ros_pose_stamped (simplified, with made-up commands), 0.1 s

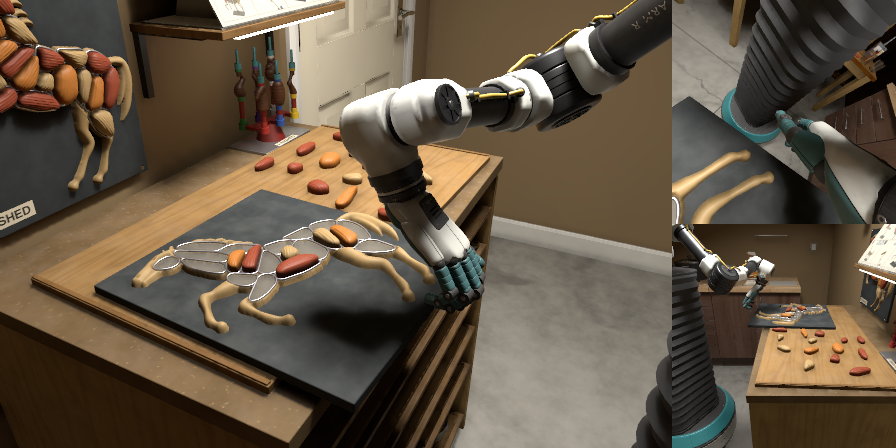R 294 -369 51, 10 -18 -98, -46 86 -20, 0, tips 64 96 80, 23 81 105, 5 84 111, -13 78 106, -32 69 91. Base. Camera 699 89 471, -45 -75 -47, -85 52 -1
pose: {position: {x: 0.2939, y: -0.3688, z: 0.0507}, orientation: {x: -0.241, y: 0.965, z: -0.099, w: 0.026}}
gripper: {position: 0.0000}
thumb: {thumb_x: 0.0641, thumb_y: 0.0956, thumb_z: 0.0799}
index: {index_x: 0.0232, index_y: 0.0806, index_z: 0.1046}
middle: {middle_x: 0.0048, middle_y: 0.0841, middle_z: 0.1113}
ring: {ring_x: -0.0134, ring_y: 0.0784, ring_z: 0.1061}
little: {little_x: -0.0317, little_y: 0.0685, little_z: 0.0911}
base: {forward: 0.0000, left: 0.0000, turn_left: 0.000}

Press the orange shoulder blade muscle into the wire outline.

pose: {position: {x: 0.2974, y: -0.3724, z: 0.0194}, orientation: {x: -0.237, y: 0.966, z: -0.099, w: 0.026}}
index: {index_x: 0.0233, index_y: 0.0815, index_z: 0.1051}
middle: {middle_x: 0.0043, middle_y: 0.0838, middle_z: 0.1114}
ring: {ring_x: -0.0133, ring_y: 0.0782, ring_z: 0.1061}
little: {little_x: -0.0314, little_y: 0.0681, little_z: 0.0913}
base: {forward: 0.0000, left: -0.0001, turn_left: 0.000}
